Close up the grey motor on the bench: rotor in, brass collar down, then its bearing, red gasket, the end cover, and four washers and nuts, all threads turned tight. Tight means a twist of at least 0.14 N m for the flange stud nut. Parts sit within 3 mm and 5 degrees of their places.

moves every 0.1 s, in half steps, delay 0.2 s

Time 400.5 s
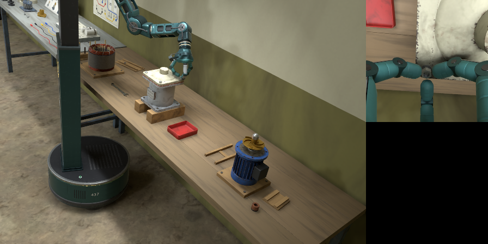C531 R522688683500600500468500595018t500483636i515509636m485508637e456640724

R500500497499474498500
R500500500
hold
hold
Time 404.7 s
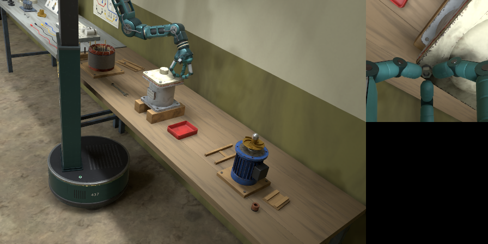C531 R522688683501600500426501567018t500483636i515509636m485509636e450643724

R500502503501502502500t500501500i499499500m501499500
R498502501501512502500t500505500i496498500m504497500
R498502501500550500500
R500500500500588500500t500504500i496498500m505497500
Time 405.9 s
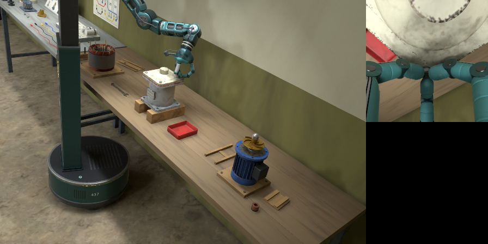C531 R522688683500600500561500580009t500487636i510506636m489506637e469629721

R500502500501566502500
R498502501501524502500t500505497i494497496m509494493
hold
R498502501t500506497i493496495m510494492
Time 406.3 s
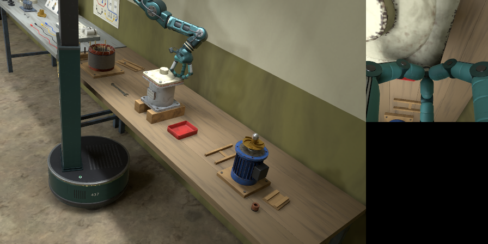C531 R522688683500600500595500532008t500487636i510506636m489506637e480614714

Ri492495494
Rm511493491
Rt500505497i493496495m509494493
Rt500502499i497498498m504498497
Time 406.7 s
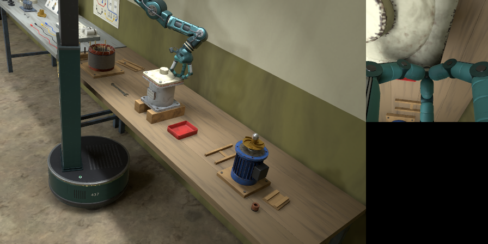C531 R522688683500600500595500531008t500488636i510506636m489506637e480613713

R498500501500490500500t500499500i501500500m499500500
R500502500502454499500t500498500i501501500
R500502500500414497500t500497500i502501500m498501500
R498500501499394498500t500497500i503502500m497502500
R498500501497388500500t500497500m497502500
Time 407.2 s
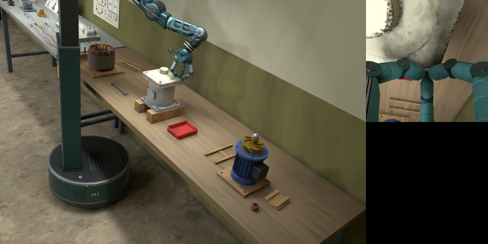C531 R522688683500600501590500544009t500487636i511506636m489506637e478617715

R500500500497388500500t500499500
R500500500499388498500t500499500i502501500
R499500498500388500500
R497500500498390501500t500499501
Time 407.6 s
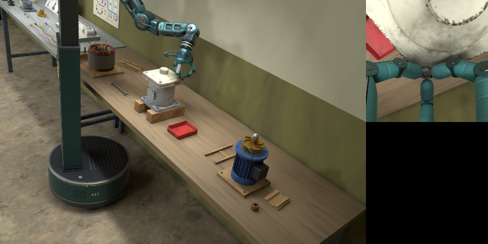C531 R522688683500600500529499596016t500484636i514508636m486508637e465633723

R497500500499390498500
R499500498499396498500i500500501
R500500497499432498500
R500500497499474498500
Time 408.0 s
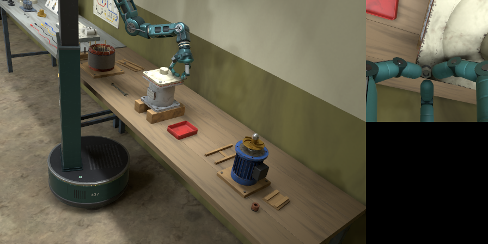C531 R522688684500600501449499586018t500483636i515509636m485509637e453642724

R500500500
hold
hold
hold
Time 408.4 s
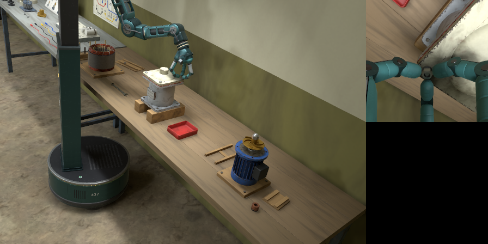C531 R522688683501600500425501566018t500483637i515509637m485509637e450643723

R498502501501502502500t500505500i495497500m505497500
R498502501501512502500
R500500500500548500500t500505500
R500500500500588500500t500499500i495497500m505497500
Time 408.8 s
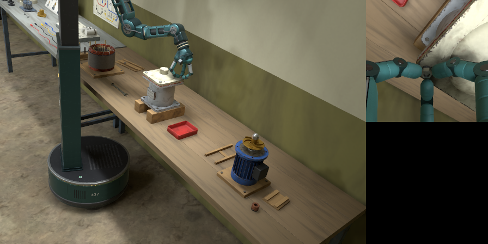C531 R522688683500600500426500568013t500485637i513507637m487507637e450643723

R500500500501608502500t500502498i496498497m503498497
R500502500500612500500t500504497i495497496m505497496
R500502500498610501500
R502502499500610500500
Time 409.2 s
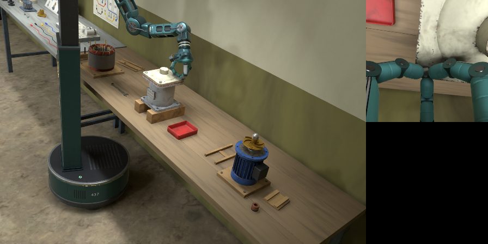C531 R522688683500600501482499598009t500486637i510506637m489506637e456640724

R502502499500612500500m506496496
R500502500500610500500t500504498i495497496m507496495
R500502500501606502500t500505497m507495494
R500502500501600502500i494496495m508495493
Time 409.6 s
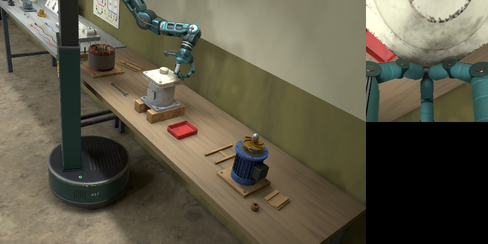C531 R522688683501600500561500580008t500487636i510506636m489506637e469630721

R499500498500568500500
R497500500500528500500t500506497i492495495m509494493
Ri491495494m510494493
Rt500507496i491495493m510493492
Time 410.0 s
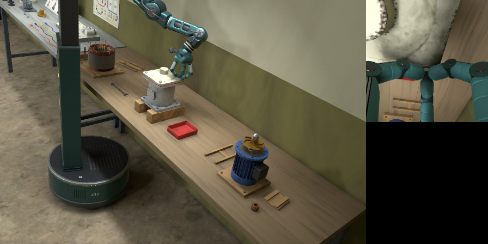C531 R522688683500600500595500532008t500487636i510506636m490506637e479614714

Rt500506496i492495493m509494492
R497502500500496500500t500502498i496498497m504497497
R497502500500492500500t500499500i501500500m499500500
R498502501500458500500
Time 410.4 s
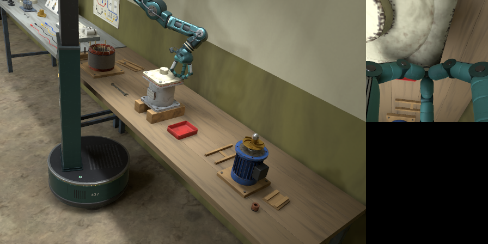C531 R522688683500600500595500531008t500487636i510506637m490506637e480613713

R498502501500416500500t500497500i502501500m498501500
R498502501500392500500t500497500i502501500m497502500
R498502501500388500500t500496500i503502500m497502500
R498500501499388498500t500498500
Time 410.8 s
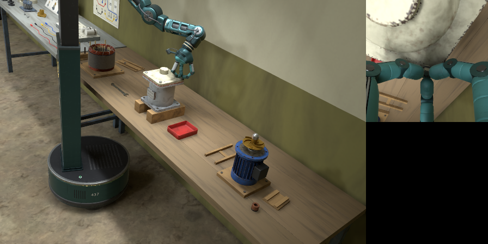C531 R522688683500600501575500566011t500485636i511506637m488507637e475621717

R499500498499388498500i503502500m498501500
R499500498499388498500i502501500
R497500500499390498500
R497500500499390498500
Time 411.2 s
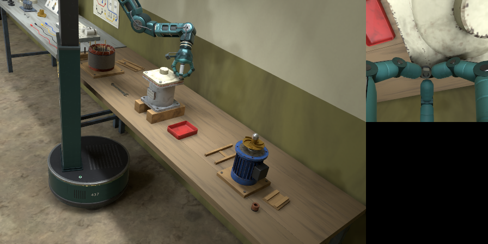C531 R522688683500600501500499600017t500483636i514508637m485508637e462636723

R499500498499392498500
R500500497497426500500
hold
R500500500500494500500t500500501
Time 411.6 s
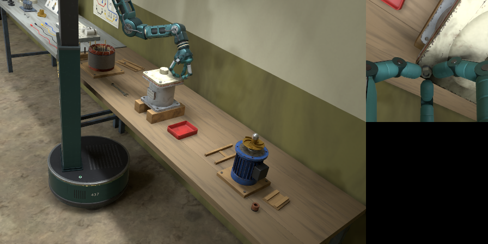C531 R522688683500600500429500571018t500483636i515509637m485509637e451643724

hold
hold
R498500501500504500500t500502500i498499500m502499500
R498502501500512500500t500505500i495497500m505497500
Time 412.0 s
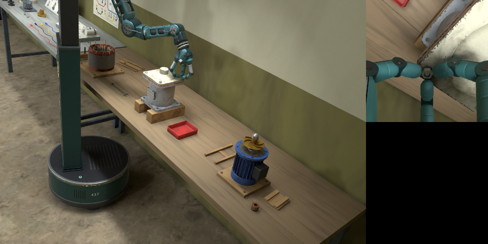C531 R522688683500600500425501566018t500483637i515509637m485509637e450643723

R498502501501550502500t500505500
R500500500501588502500t500505500i495497500m505497500
R501500502500606500500t500499499i495497499m505497499
R501502502500610500500t500502498i497498498m504498497
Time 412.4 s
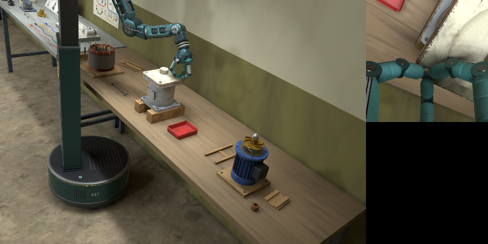C531 R522688683500600500445500583010t500486637i511506637m489507637e451643724

R500502500500612500500t500504497i495497496m505497496
R500502500500612500500i496498496
R500502500500610500500m505497496
R500502500501610502500m506496495
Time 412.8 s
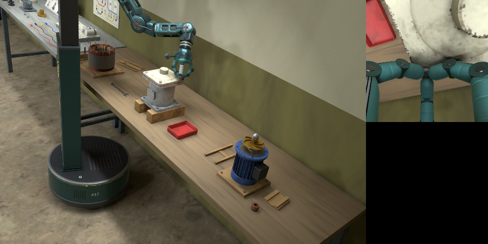C531 R522688683501600500524500597008t500486636i510506637m489506637e462636723

R500502500501606502500i495497497
R500502500500600500500t500504497i495497496m507496494
R499502498500568500500t500505498i494496496m508495494
R497500500t500505497i493496495m509495493
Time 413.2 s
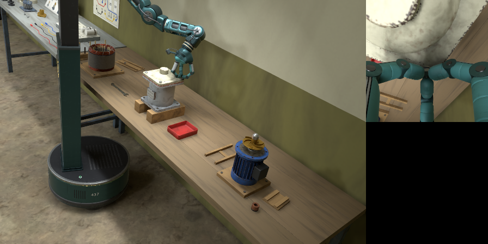C531 R522688683501600500586500551008t500487636i510506636m489506637e475622717

R497500500501504502500
Rt500506496i492495493m510494492
R498502501500500500500
Rt500507496i490494493m511493491
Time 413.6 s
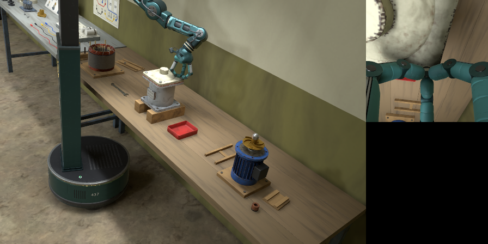C531 R522688683500600500595500531008t500487636i510506636m489506637e480613714

Rt500506496i491495493m510494492
R498502501500498500500t500502499i496498498m504497497
R498502501500492500500t500499500i501500500m499500500
R498502501500458500500
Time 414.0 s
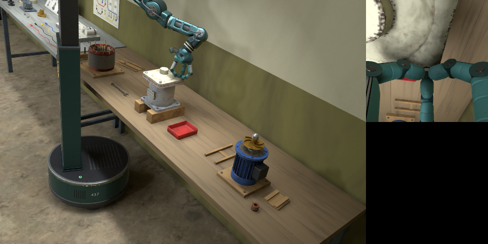C531 R522688683500600500595500531008t500487636i510506636m489506637e480613713

R498502501500416500500t500498500i502501500m498501500
R498502501500394500500t500497500i503502500m497502500
R498500501499388498500t500496500i504502500m497502500
R500500500499388498500m497502500
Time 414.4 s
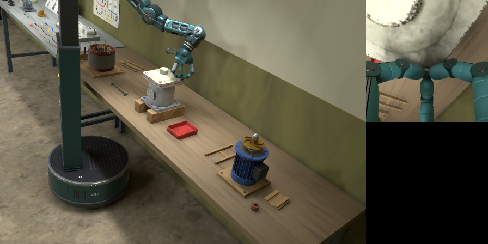C531 R522688683500600501575500567011t500486636i511506636m488507637e475621717

R500500500499388498500t500499500
R499500498499388498500
R499500498497390500500
R497500500498390501500
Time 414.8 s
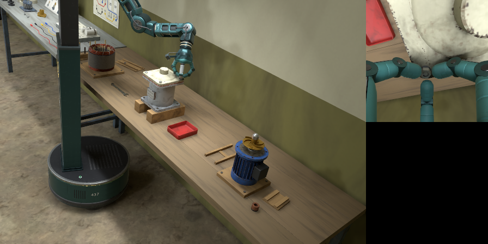C531 R522689684500600501500499600018t500483636i514508636m485509637e462636723

R497500500500392500500m501500499
R500500497499426498500
hold
R500500500
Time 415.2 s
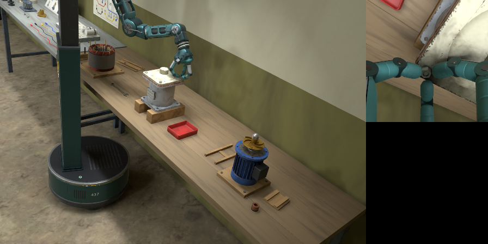C531 R522688683500600500429500571018t500483636i515508636m485509636e451643724

R498500501500500500500
hold
Rt500501500i499499500m501499500
R500500500502502499500t500505500i496498500m504498500
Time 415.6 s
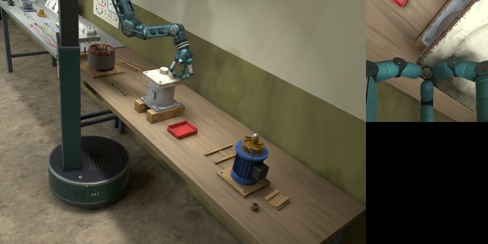C531 R522688683500600499425501566018t500483636i515508636m485509636e450643724

R500502500502508499500
R498502501501540502500t500504500i496498500m504498500
R500500503501582502500t500499500i496498500m504498500
R500502503501606502500t500499500i496498500m504498500
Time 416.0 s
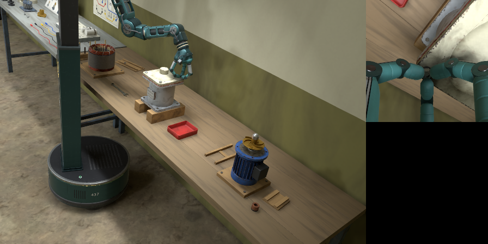C531 R522689683501600500430500571010t500487636i512507636m488507636e450643723

R500502503498610501500t500501499i498499499m501499499
R500502500498610501500t500504498i496498497m504498497
R502502499500612500500
R502502499501612502500m505497496
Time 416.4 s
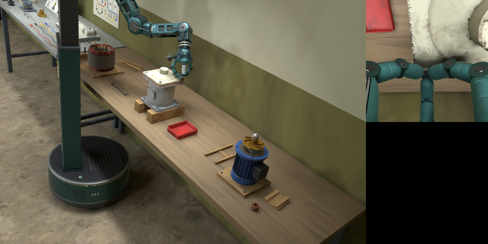C531 R522688684501600500498500600009t500486636i510506637m489506637e458639724

R502502499501610502500
R500502500500606500500
R500502500500602500500
R499502498501576502500
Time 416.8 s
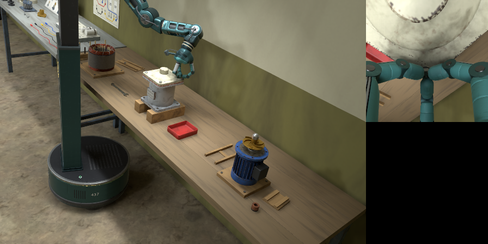C531 R522688683501600500573499569008t500487636i510505636m489506637e472626720

R497502500501536502500
R497502500
Rt500504498i495497496m506496495
Rm506495495
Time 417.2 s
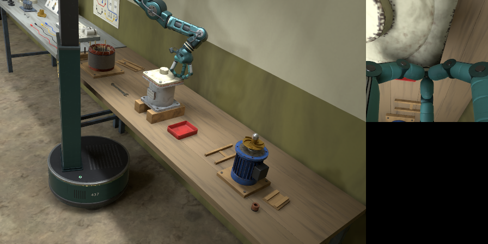C531 R522688683500600500595500531008t500487636i510506636m489506636e480613714

R497502500500498500500t500502499i497498498m503498498
R497502500500494500500t500499500i500500501m501500500
R499502498500466500500i501501500m499501500
R500502500499426498500t500497500i502501500m498501500
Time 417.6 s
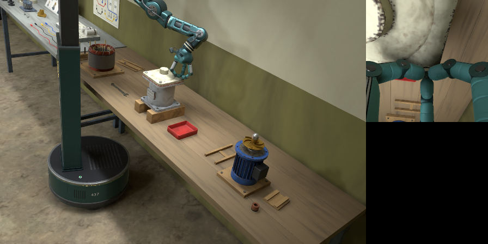C531 R522688683500600500595500531008t500487636i510506636m489506636e480613713

R498502501499400498500t500497500i502501500m497502500
R498502501500390500500t500497500i503502500m497502500
R500500500500388500500i503502500
R499500498499390498500
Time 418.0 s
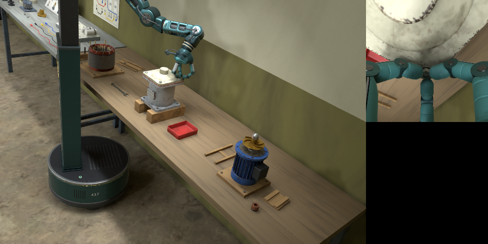C531 R522689683500600501564499577013t500484636i512507636m487508636e473625719

R497500500499390498500i502501500
R497500500497388500500t500500501
R497500500499390498500
R497500500499390498500
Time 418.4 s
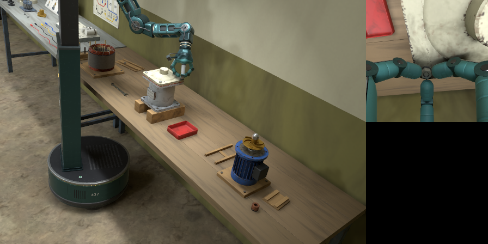C531 R522689683500600501497499600017t500483636i514508636m485508636e460638724

R499500498499414498500
R500500497499458498500
hold
hold
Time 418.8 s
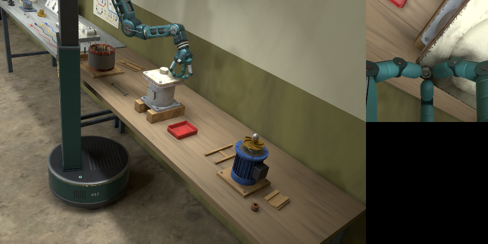C531 R522688683501600500426500567018t500483637i515509636m485508636e450643724

hold
R498500501501502502500t500505500i496498500m504498500
R498500501501512502500
R500502500500550500500t500505500i496497500m504498500
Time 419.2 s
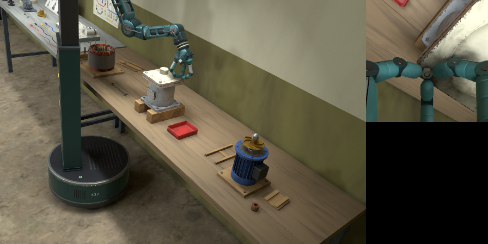C531 R522689683501600500425501567018t500483637i515509636m485508636e450643723

R500502500500588500500t500500499i496497500m504497500
R498502501501606502500i496497500m504497500
R500502503500610503500t500503498i497498497m504498497
R501502502498612501500i497498496
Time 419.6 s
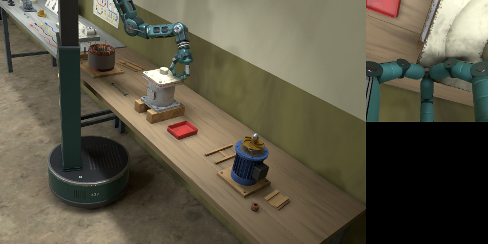C531 R522689683501600501462500592009t500487637i511506637m489506637e453642724

R500502500500612500500t500505498
R500502500500612500500t500504498i497498498m504497496
R500502500501610502500t500504498i497498498m505496496
R500502500501606502500
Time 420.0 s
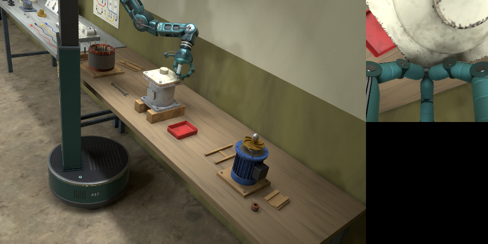C531 R522689683501600500543499590009t500487636i510506635m489506637e465633722

R500502500500600500500m506496495
R500502500500566500500t500504498i496497497m507495495
R500502500501528502500
Rt500505498i494496496m508495494
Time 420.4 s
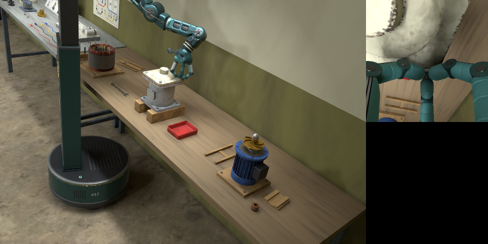C531 R522689683501600500593499537008t500488636i510506636m489506636e478617715

Ri493496495m508494493
Ri494496496m508495494
R498502501500496500500t500502499i497498498m503498498
R500502500499492498500t500499500i501500500m499500500
